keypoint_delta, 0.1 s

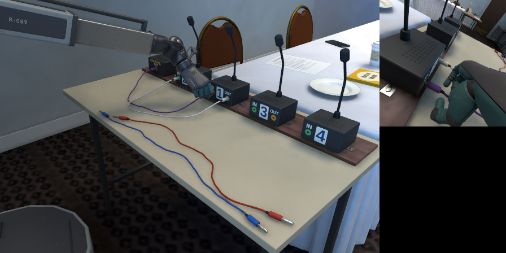R 54 520 1165, 20 97 17, 65 0 -76, 11, tips 17 27 104, 17 69 106, 6 36 87, -8 31 78, -18 32 70. Base. Camera 549, 0 49 87, 100 1 0

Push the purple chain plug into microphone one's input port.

R500500500503500497497500504t500504500i500496499m500500500r500499499l500500501 B500500500
